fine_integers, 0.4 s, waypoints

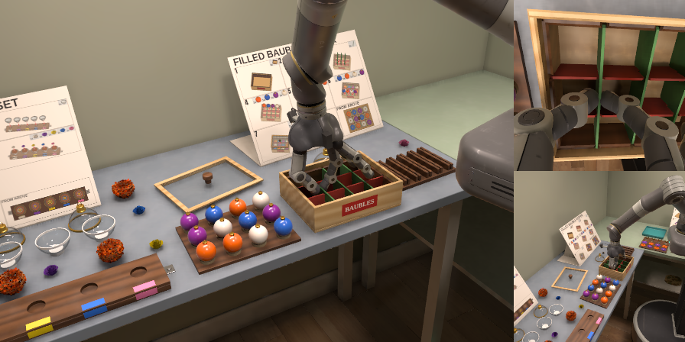R 488 132 863, -3 -8 -100, -25 -96 8, 0, tips 0 -13 176, 30 111 168, 0 10 178, -30 111 167. Base. Camera -213 811 1455, 70 -51 -49, -62 -78 -7
48843,13154,86324,30336,-3935,-254,0,0,-1252,17614,3034,11101,16781,0,1000,17817,-3034,11115,16728,0,0,0

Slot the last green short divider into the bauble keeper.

48885,13113,85855,30237,-3933,-169,0,0,-937,17510,3034,11165,16711,0,463,17647,-3034,11081,16750,-11,0,1
